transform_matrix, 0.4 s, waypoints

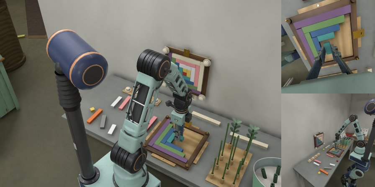R 409 36 69, 0 0 -100, 98 18 0, 22. Base. Camera -426 -528 1205, 54 53 -65, 68 -73 -3
matrix: -0.179 0.984 0.002 0.409 0.984 0.179 -0.003 0.036 -0.003 0.002 -1.000 0.069; gripper: 0.022
base: 0.000 0.000 0.000

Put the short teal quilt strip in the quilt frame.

matrix: -0.177 0.984 0.004 0.409 0.984 0.177 -0.003 0.036 -0.004 0.003 -1.000 0.064; gripper: 0.014
